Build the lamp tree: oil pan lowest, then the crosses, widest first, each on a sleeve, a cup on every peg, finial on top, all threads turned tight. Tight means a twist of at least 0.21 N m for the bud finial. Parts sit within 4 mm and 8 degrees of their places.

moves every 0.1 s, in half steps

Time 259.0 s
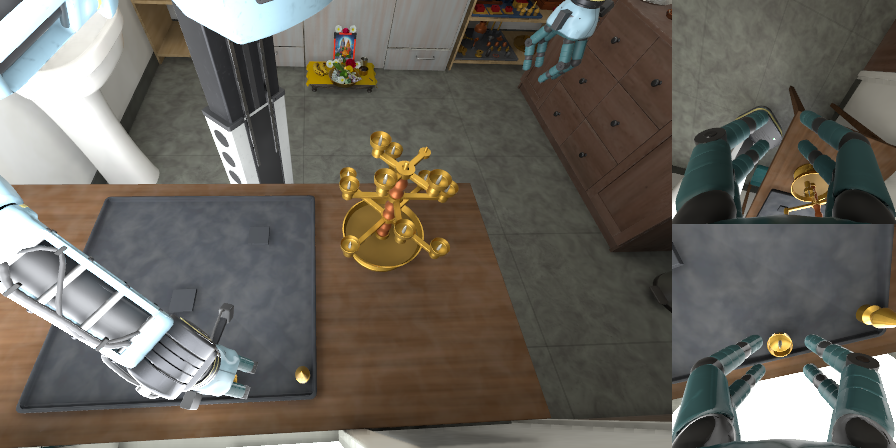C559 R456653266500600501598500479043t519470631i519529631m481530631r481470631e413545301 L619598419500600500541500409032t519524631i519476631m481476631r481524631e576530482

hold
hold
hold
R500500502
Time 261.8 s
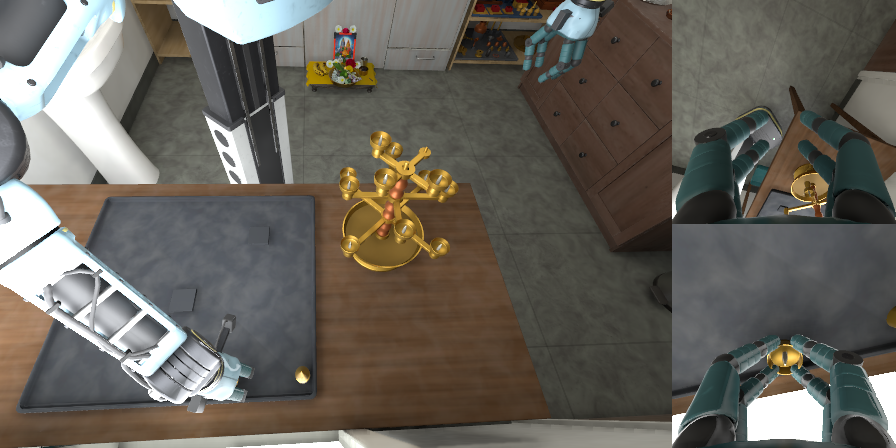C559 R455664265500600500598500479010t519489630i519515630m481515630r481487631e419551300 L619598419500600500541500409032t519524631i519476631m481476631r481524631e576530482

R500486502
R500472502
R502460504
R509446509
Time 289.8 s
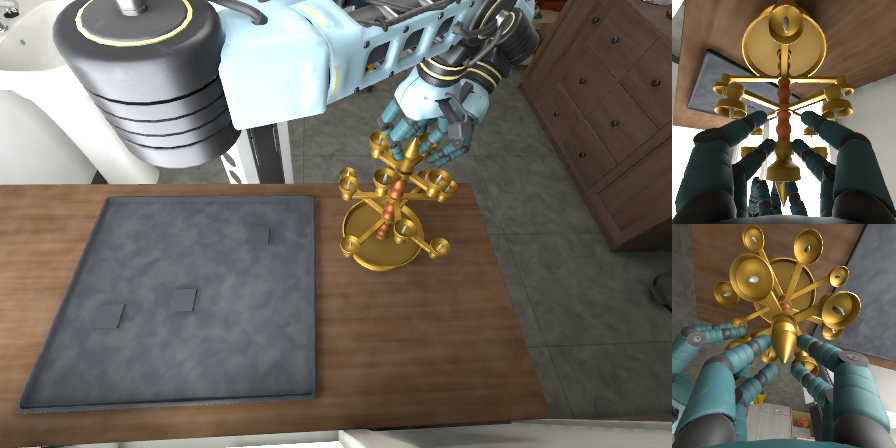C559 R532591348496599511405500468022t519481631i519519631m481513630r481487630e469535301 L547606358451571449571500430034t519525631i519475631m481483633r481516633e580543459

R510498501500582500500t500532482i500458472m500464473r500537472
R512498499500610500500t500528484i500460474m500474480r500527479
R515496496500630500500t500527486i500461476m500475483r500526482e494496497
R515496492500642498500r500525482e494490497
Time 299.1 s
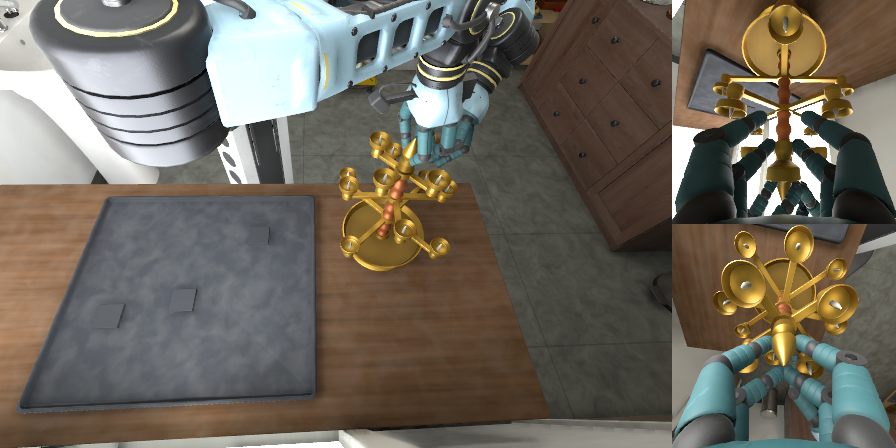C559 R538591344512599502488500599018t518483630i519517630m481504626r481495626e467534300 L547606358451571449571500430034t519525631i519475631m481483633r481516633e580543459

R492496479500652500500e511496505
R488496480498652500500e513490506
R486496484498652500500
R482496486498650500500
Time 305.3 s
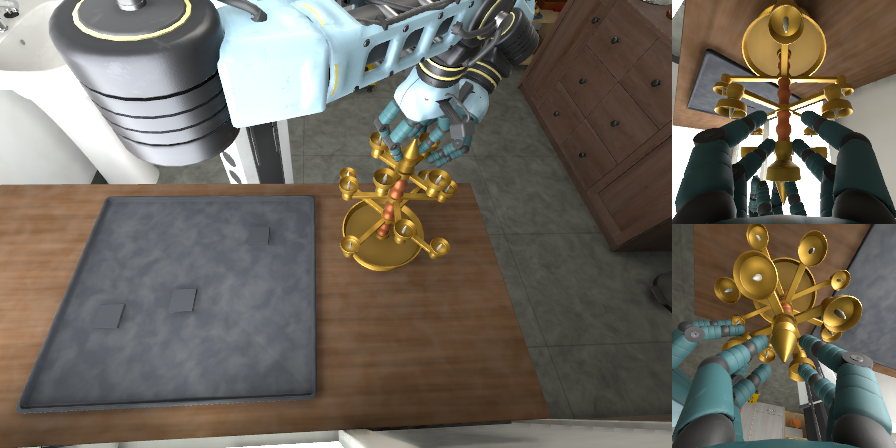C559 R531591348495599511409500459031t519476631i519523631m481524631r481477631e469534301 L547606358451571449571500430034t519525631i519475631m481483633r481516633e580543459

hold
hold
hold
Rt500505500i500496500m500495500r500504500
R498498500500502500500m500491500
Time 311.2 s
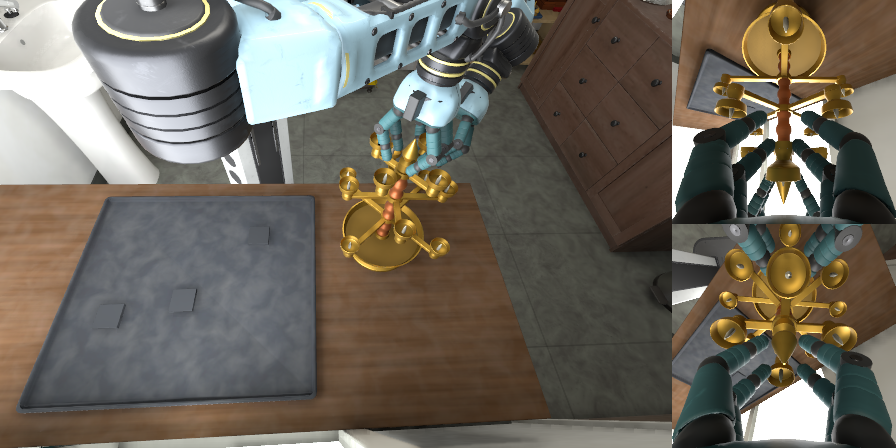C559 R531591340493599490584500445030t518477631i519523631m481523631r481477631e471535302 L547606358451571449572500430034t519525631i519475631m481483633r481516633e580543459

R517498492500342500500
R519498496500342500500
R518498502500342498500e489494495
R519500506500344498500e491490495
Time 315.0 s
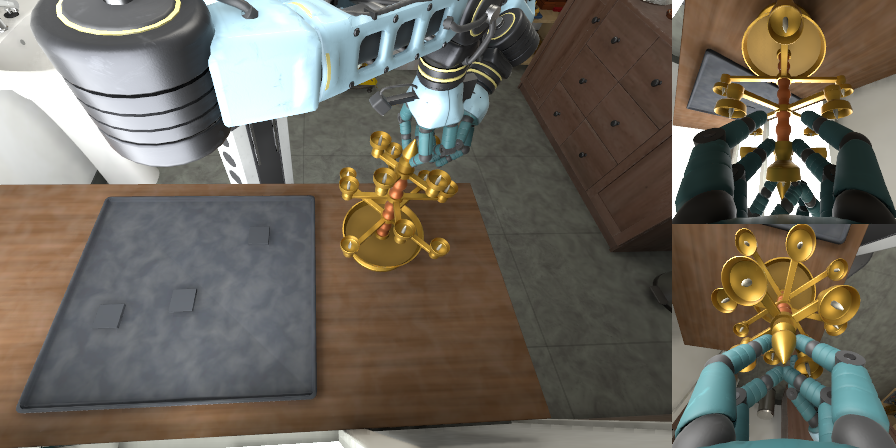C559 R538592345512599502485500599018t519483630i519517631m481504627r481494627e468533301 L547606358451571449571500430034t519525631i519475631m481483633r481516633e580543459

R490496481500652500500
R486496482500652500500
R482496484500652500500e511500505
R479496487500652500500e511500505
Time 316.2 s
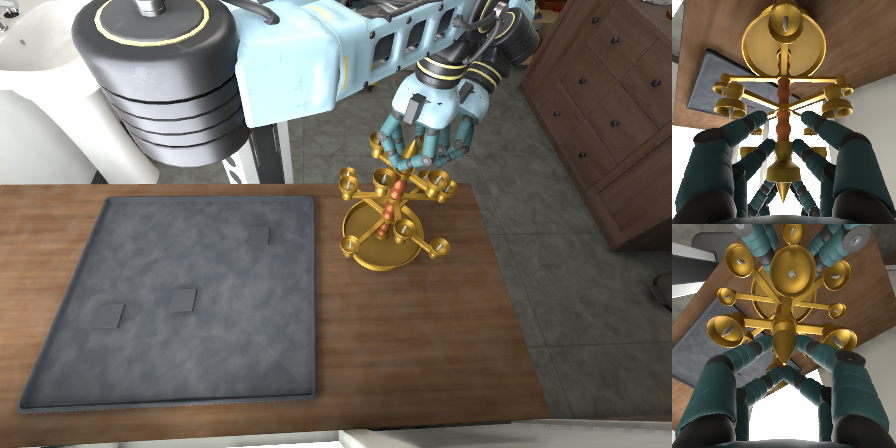C559 R530592340492599491575500434018t519483630i519517631m481504627r481494627e471536302 L547606358451571449572500430034t519525631i519475631m481483633r481516633e580543459

R491496511500584500500
R493496511500572500500 L494500503
R495496511500568500500e500500500
R495496511500566500500t499529484i501458471e500498500 L494500503
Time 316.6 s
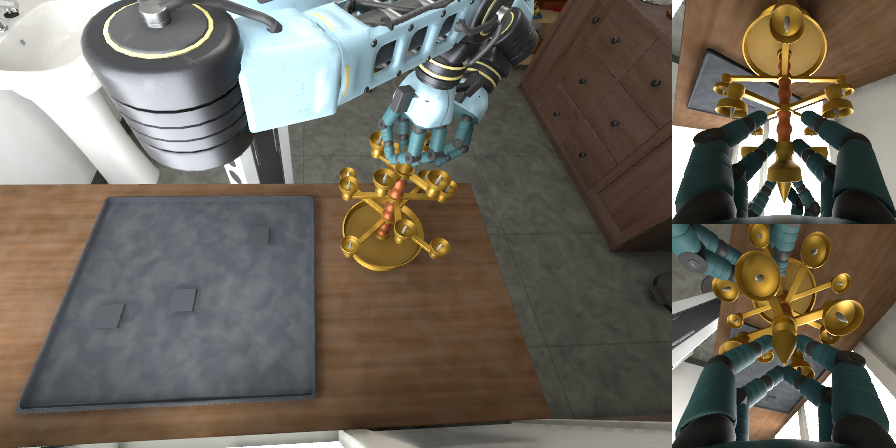C559 R529592342489599495540500408018t519483630i519517631m481504627r481494627e471537302 L547606359451571449572500430034t519525631i519475631m481484633r481517633e580543459

R497496512500566498500i501458471
R497496512500566498500i501458471 L494500503
R497496512500566498500t501529484i501458471
R499496510500566500500 L494500503
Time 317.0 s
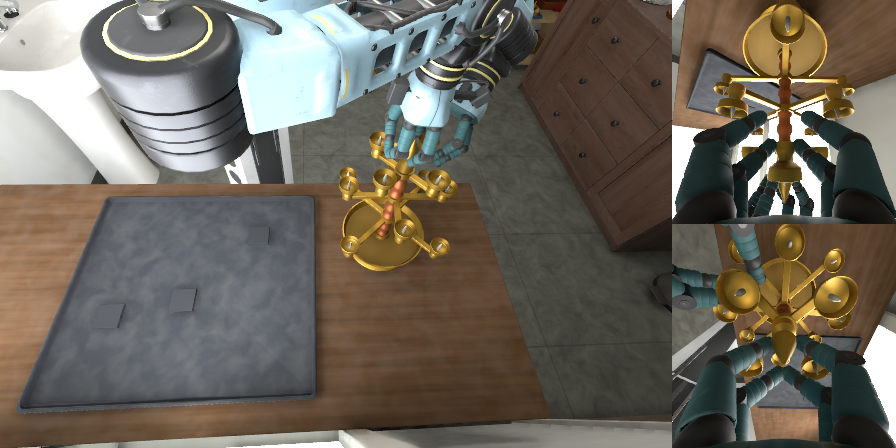C559 R529592344488599499505500400018t517483630i519517631m481504627r481494627e471537302 L547606359451571449572500430034t519525631i519475631m481485633r481518633e580543460

R499496510502562500500 L492500503
R499496508502546500500
hold
hold
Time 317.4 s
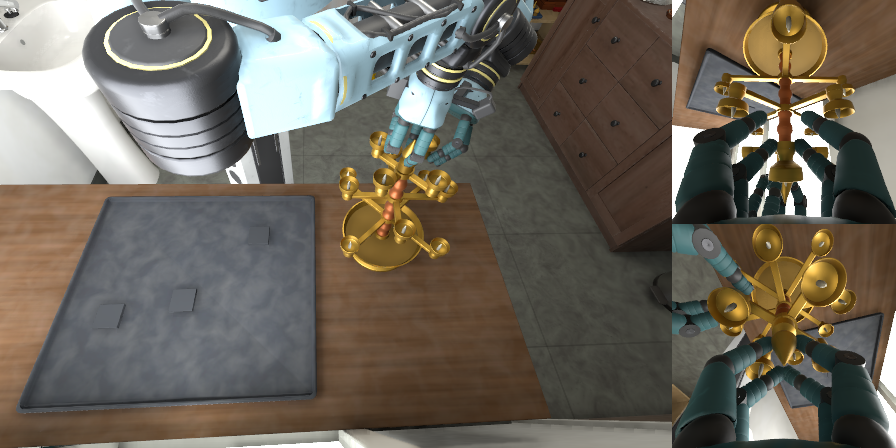C559 R529592345487599503478500402017t517484630i519517631m481504627r481494627e471538302 L546606359451571449572500431034t519525631i519475631m481486633r481519633e580543460

L494500503
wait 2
Rt501516494i500476489m500484491r500516491 Lm500505499r500492498
Rt500500501i500501500m500499500r500499500 Lm500499500r500499500
R498494500t500498500i500502500m500502500r500498500 Lt500502500i500498500m500498500r500502500
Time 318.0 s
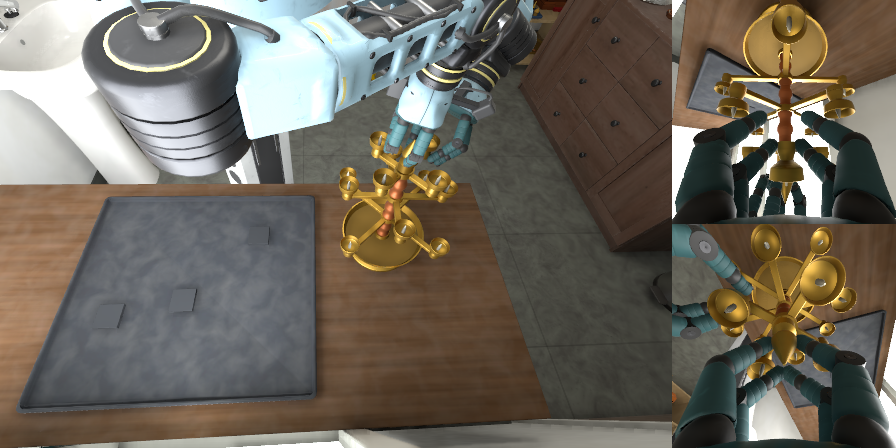C559 R529592345488599503477500403018t517483630i519518631m481505627r481494627e471538302 L546606359451571449572500430034t519525631i519475631m481486633r481520634e580542460

Rt500496500i500504500m500504500r500496500 Lt500505500i500495500m500495499r500503499
Rt501490499i500509499m500515501r500487501 Lt500508500i500492500m500487499r500511498
Rt501487500i500512500m500518503r500484503 Lt500503500i500496500m500485499r500512497
Rt501493500i500507500m500517503r500485503 Lt500499500i500500501m500489499r500507498
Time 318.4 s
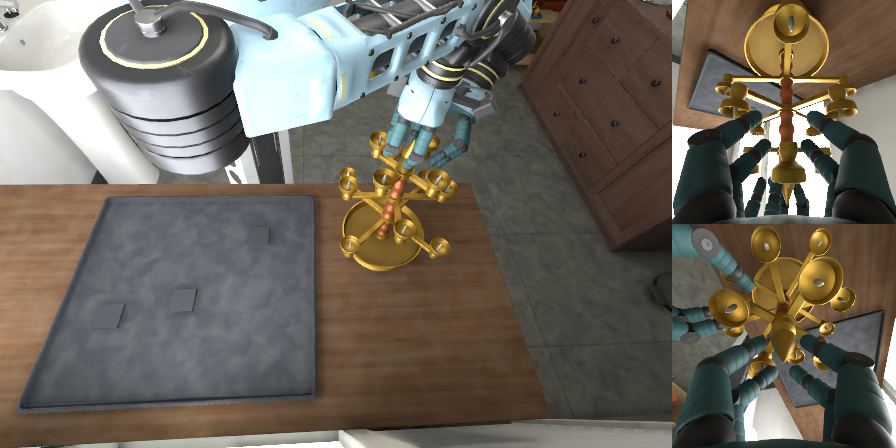C559 R529591345488599503476500403033t517475631i519525631m481513628r481485628e471538302 L546606359451571449572500430045t519531631i519470631m481478632r481527633e580543460

R498500502i500502500m500511502r500490502 Li500502500m500495499r500501499
Rt501501500m500507501r500494501 Lm500499499r500497500
Rr500496501 Lr500497500
R498496502
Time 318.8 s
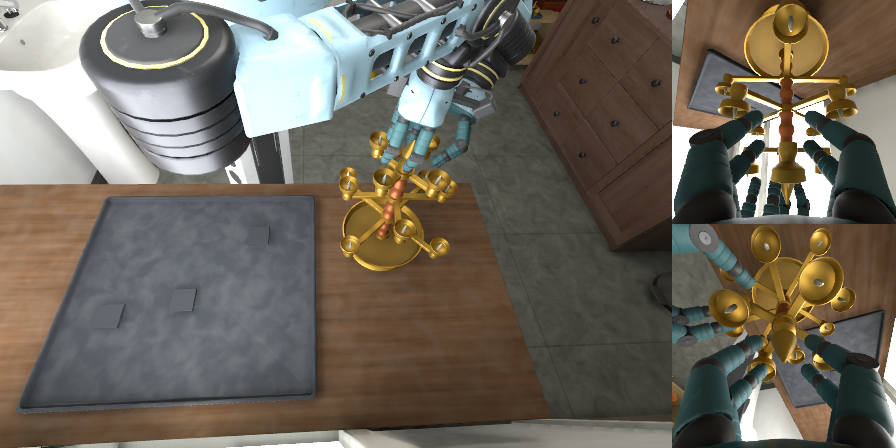C559 R529591345488599503476500403042t519471631i519529631m481528631r481473631e471538302 L546606359451571449572500430042t519529631i519471631m481471631r481530631e580543460

R498492502 L500498502
R498482502 L502498504
R498468502 L503498506
R492458503 L507500511
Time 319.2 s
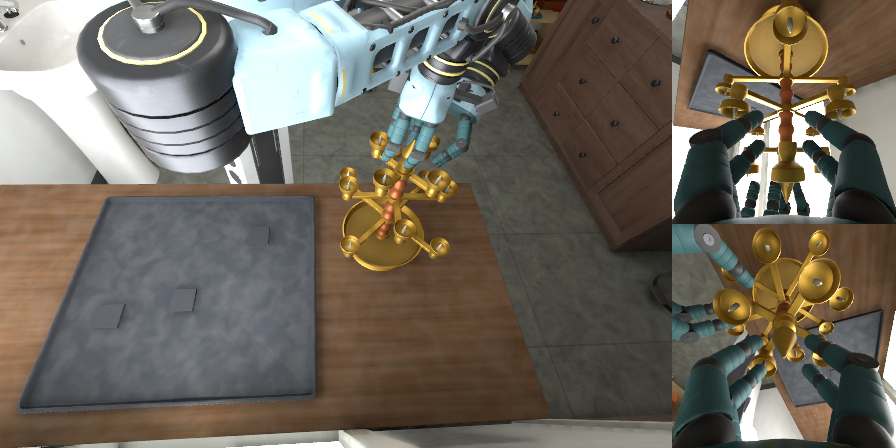C559 R529590345488599503476500403042t519471631i519529631m481528631r481472631e471537302 L546606359451571449571500430042t519529631i519471631m481471631r481529631e580543460

R479450508498496500500 L514500518
R459448519498488500500e487474492 L525498529
R437446535500472500500e483472490 L535494541
R421448557500456500500 L550488556
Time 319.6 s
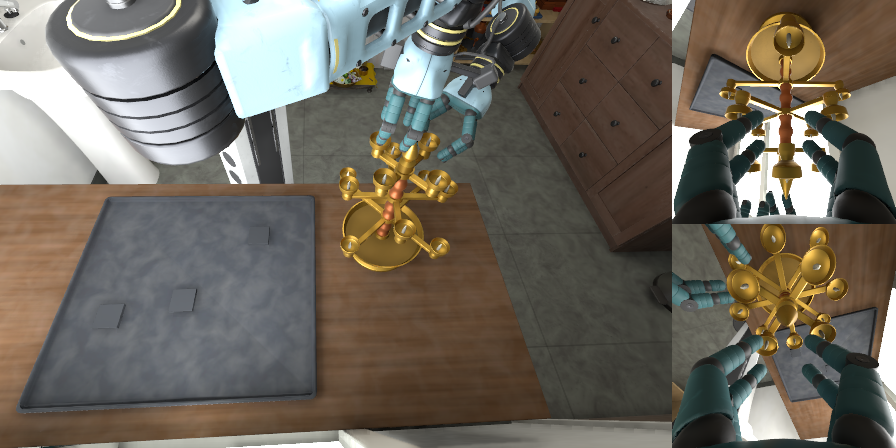C559 R524581347488599502482500402042t519471631i519529631m481528631r481472631e469533301 L550606363451571449572500430042t519529631i519471631m481471631r481529631e580542464

R410452580500444500500 L562480570
R412460594500440502500e519462510 L564474572
R424466598500444502500e532456518 L559474564
R439474587502456502500e538462523 L543480545
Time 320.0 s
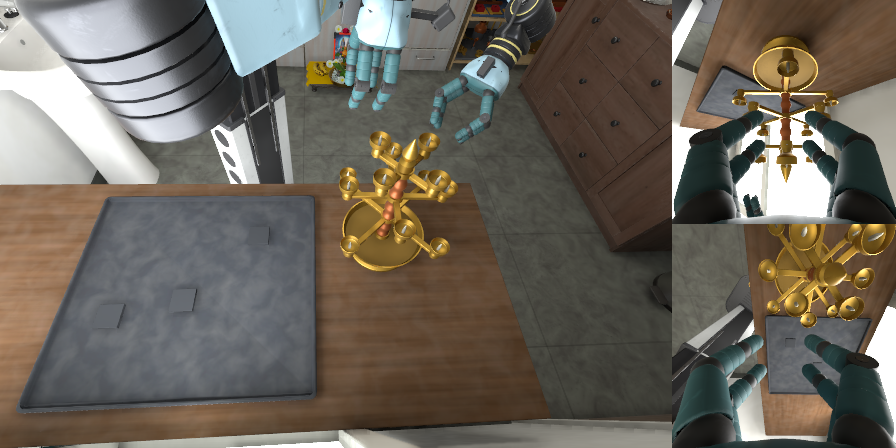C559 R511574361489599498513499401042t519471631i519529631m481528631r481472631e470528302 L560602374451571449572499430042t519529631i519471631m481471631r481529631e578541475

R453480571502470502500 L525488525
R466486548
hold
hold
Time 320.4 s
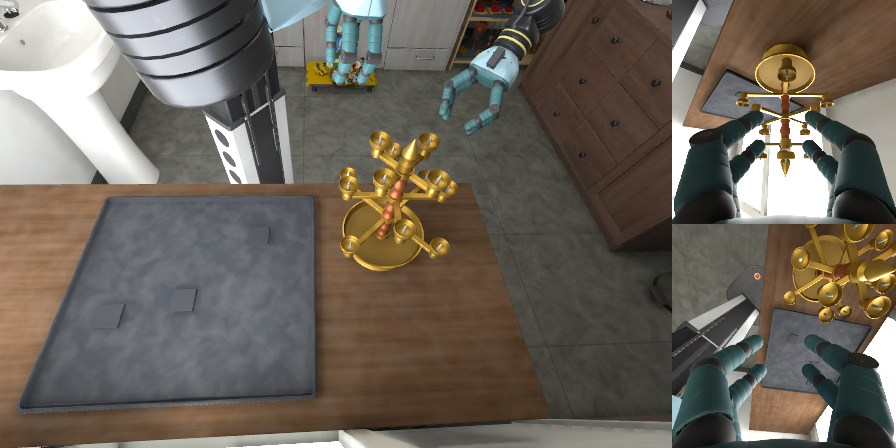C559 R505571370489599497525499403042t519471631i519529631m481528631r481472631e475524305 L564601377451571449571500430042t519529631i519471631m481471631r481529631e577540477

R493498505
L496498502
hold
hold
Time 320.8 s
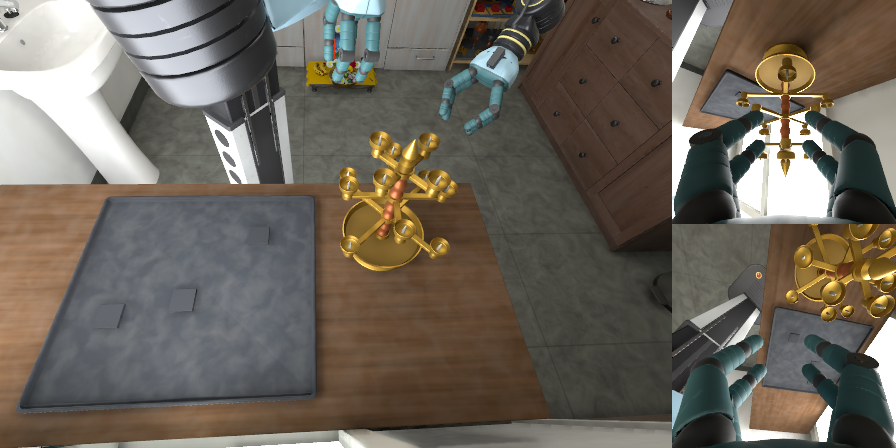C559 R505571370489599497526500403042t519471631i519529631m481528631r481472631e475524305 L563601377451571449572500430042t519529631i519471631m481471631r481529631e577540478

hold
hold
hold
hold
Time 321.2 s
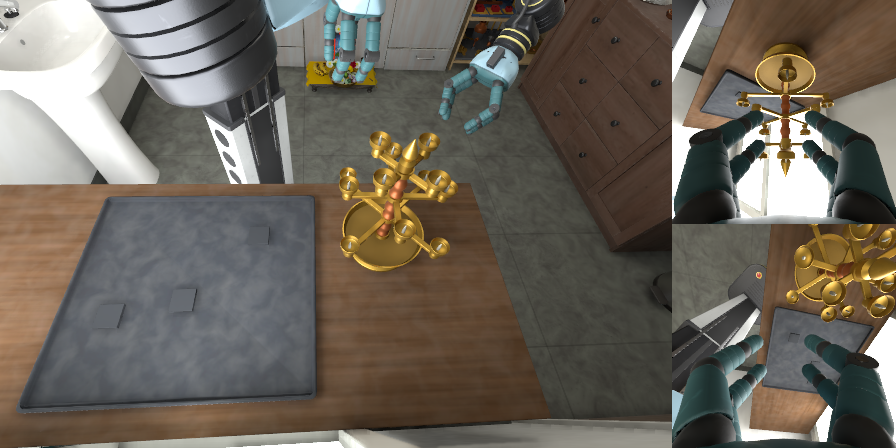C559 R505571370489599497526500403042t519471631i519529631m481528631r481472631e475524305 L563601377451571449572500430042t519529631i519471631m481471631r481529631e577540478

hold
hold
hold
hold
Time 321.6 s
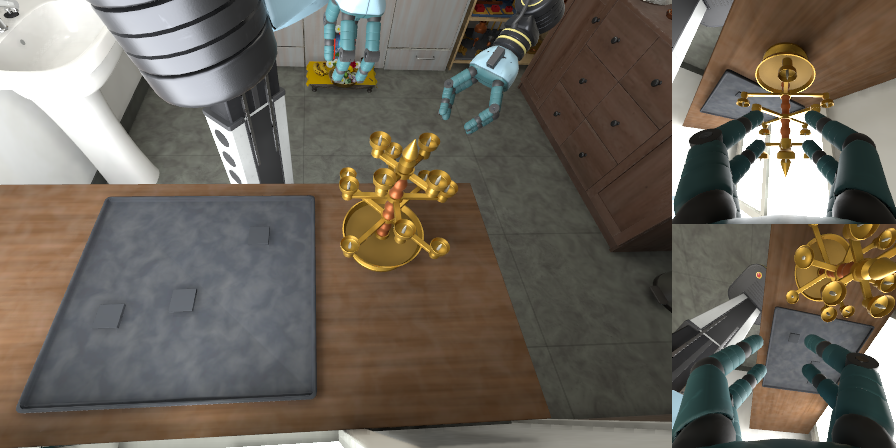C559 R505571370489599497526500403042t519471631i519529631m481528631r481472631e475524305 L563601377451571449572500430042t519529631i519471631m481471631r481529631e577540478

done
